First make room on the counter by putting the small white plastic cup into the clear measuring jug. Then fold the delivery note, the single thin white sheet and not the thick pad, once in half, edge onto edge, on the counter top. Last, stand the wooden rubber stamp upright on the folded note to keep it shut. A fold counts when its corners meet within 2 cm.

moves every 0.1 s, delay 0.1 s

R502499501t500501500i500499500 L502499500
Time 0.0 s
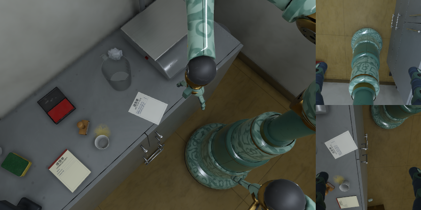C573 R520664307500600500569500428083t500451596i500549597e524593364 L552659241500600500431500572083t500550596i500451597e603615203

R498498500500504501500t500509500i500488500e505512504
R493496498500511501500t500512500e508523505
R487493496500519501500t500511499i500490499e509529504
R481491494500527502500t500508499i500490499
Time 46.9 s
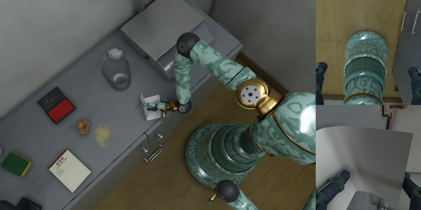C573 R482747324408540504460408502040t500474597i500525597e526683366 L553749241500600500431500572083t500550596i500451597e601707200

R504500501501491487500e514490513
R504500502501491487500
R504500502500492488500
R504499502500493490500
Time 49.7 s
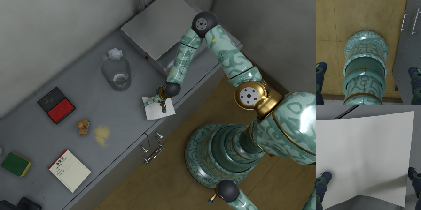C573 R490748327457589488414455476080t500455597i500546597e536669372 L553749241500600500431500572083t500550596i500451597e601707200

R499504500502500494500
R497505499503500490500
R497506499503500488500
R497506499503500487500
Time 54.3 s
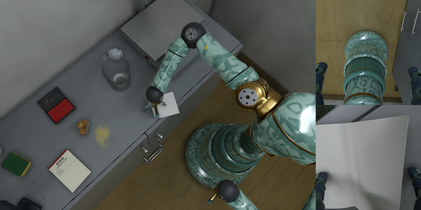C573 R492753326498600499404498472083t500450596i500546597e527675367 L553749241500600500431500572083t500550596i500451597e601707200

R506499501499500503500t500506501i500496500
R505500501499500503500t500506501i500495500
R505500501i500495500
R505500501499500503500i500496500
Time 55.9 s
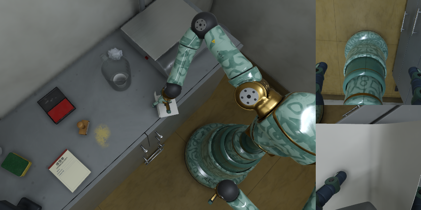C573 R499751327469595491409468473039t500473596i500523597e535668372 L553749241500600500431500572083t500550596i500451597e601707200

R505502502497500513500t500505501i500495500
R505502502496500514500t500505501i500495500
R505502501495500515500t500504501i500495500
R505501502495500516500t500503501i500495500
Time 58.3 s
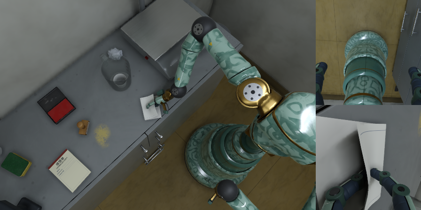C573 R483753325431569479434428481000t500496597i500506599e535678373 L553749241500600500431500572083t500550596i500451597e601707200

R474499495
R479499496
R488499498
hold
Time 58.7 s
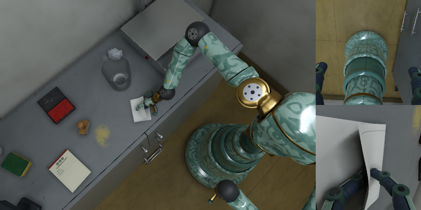C573 R474753323431569479434428481000t500496597i500506599e531680370 L553749241500600500431500572083t500550596i500451597e601707200

hold
R501499500
Rt500507497
R500498499501500499500t500497501i500497499
R499497499501500498500t500474504i500522503
R499497499t500458500i500540499
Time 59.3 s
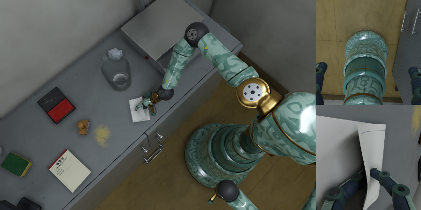C573 R474753323431570479433428480000t500496598i500506599e531680370 L553749241500600500431500572083t500550596i500451597e601707200

R499497499500500498500t500456498i500540497
R499500500t500453493
R499501500501500497500t500450489
R500502500t500449485
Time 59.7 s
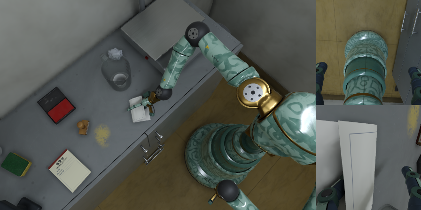C573 R472750323433571480432430480053t500483600i500546598e531679370 L553749241500600500431500572083t500550596i500451597e601707200

R500503500501500497500t500450483i500502499
R500504501t500451482
R500504501501500497500t500454484
R501505501
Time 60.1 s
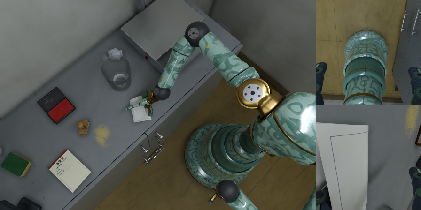C573 R471749322434573480430432479065t500474598i500549597e530678370 L553749241500600500431500572083t500550596i500451597e601707200

R500505501501501497500t500458484
R499503501501502495500
R499501501502502493500t500459483
R501501501503502490500
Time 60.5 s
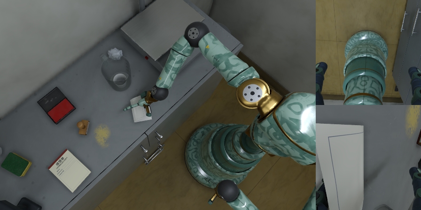C573 R470748322438577483426436479074t500465597i500549597e530678369 L553749241500600500431500572083t500550596i500451597e601707200

R503503501503502489500t500467484
R504504501503502489500t500472485
R504505501502502490500t500478487
R503504501502502491500t500487491
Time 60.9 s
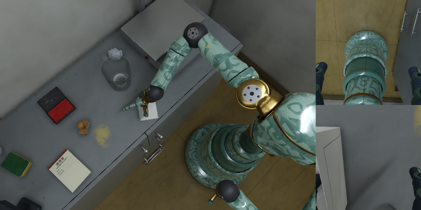C573 R471748322451586488416450479083t500436587i500549597e528678368 L553749241500600500431500572083t500550596i500451597e601707200

R503501501502502493500t500499500
R504499501501502494500t500510509
R504498500501502495500t500518513
R503499500501501496500t500517511
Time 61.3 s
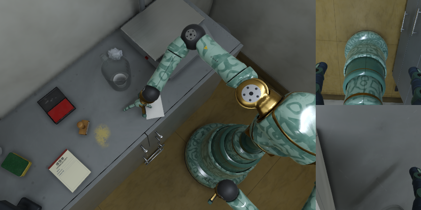C573 R472749323460591491411459480083t500432585i500549597e527679367 L553749241500600500431500572083t500550596i500451597e601707200

R503499500501501496500t500511506
R503499501501502496500
R503499501500502497500t500502501
R503499501500502498500
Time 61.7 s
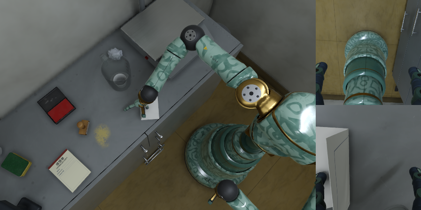C573 R473749323466594493408465482083t500450596i500549597e527679366 L553749241500600500431500572083t500550596i500451597e601707200

R503499501500502498500
R503499501500502499500
R503499501500502500500
R503500501
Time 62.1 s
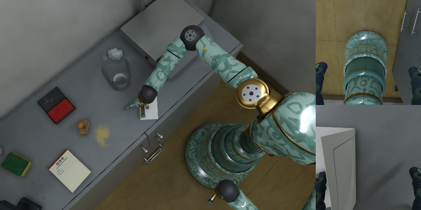C573 R473749323468595494407467484083t500450596i500549597e527679366 L553749241500600500431500572083t500550596i500451597e601707200

R503501500500501502500
hold
R502500500500500502500
hold
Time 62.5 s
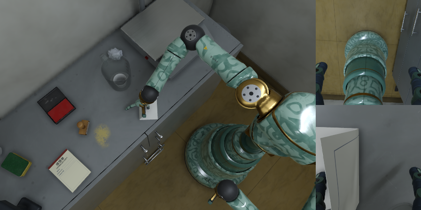C573 R474749323466594494407466486083t500450596i500549597e527679367 L553749241500600500431500572083t500550596i500451597e601707200

hold
hold
R501497500500500499500
R502494500500501498500
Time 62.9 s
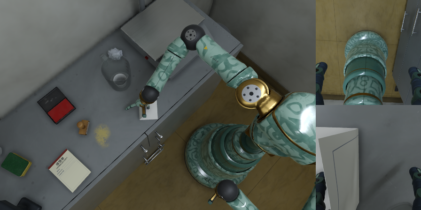C573 R474749324466594494407465486083t500450596i500549597e527679367 L553749241500600500431500572083t500550596i500451597e601707200

R503492500501502496500
R505492501501503494500
R510494502501504495500
R516497503500505497500
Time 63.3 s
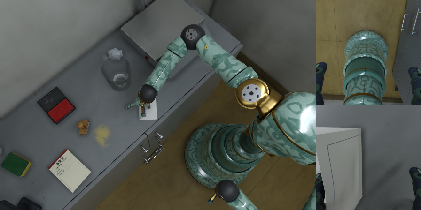C573 R476746324473596497404473489083t500450596i500549597e527678367 L553749241500600500431500572083t500550596i500451597e601707200

R519500504500505500500
R518503504500504502500
R513505502500502504500
R509506501500501505500
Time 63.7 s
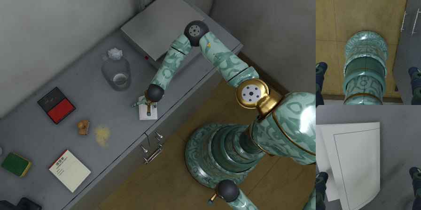C573 R482748325471596498405471495083t500450596i500549597e530676369 L553749241500600500431500572083t500550596i500451597e601707200

R506505500500500505500
R504503500499500504500
R502501499499500503500
hold
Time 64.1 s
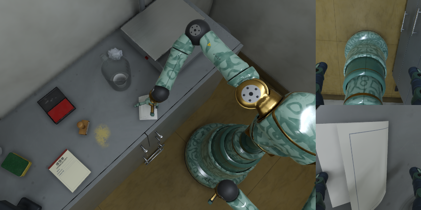C573 R483749326465594498406465495083t500450596i500549597e531676370 L553749241500600500431500572083t500550596i500451597e601707200

R501500500
hold
hold
R502502501501502496500t500509500i500488500
R503504501501503492500t500512500
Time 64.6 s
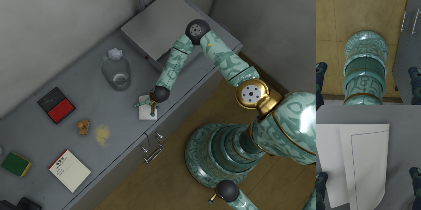C573 R484749326467594498406467496083t500452596i500546597e530676370 L553749241500600500431500572083t500550596i500451597e601707200

R502505501500503492500t500512500i500490499
R502504501500503493500t500510500i500490499
R503503501500502494500t500509501i500489500
R503502500500500495500t500508500i500494500
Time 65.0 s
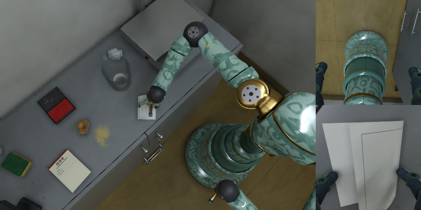C573 R485751326477597500403477499060t500463596i500533597e529677368 L553749241500600500431500572083t500550596i500451597e601707200

R503501500500500497500t500507500i500495500
R504501500500500498500t500507500i500496500
R505501500500500498500t500499501
R504501500500500497500t500502500i500489498
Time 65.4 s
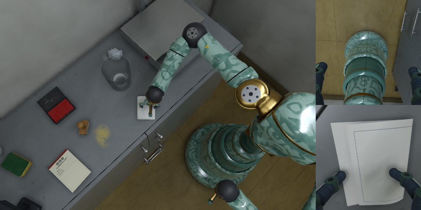C573 R486752326483598500402483499044t500472596i500526597e528677368 L553749241500600500431500572083t500550596i500451597e601707200

R504501500500500497500t500506499i500483496
R504502500500500496500t500511498i500480495
R504502500500500492500t500508499i500488498
R503502500500500488500t500505500i500495500
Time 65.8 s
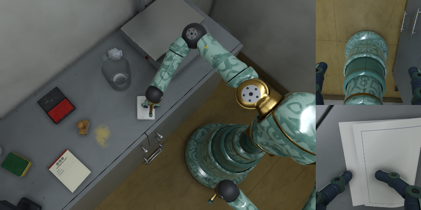C573 R487753326490600500400490500016t500481595i500508593e527678367 L553749241500600500431500572083t500550596i500451597e601707200

R503501499i500499502
R504500500500500497500
R504500500i500501502
R503500500
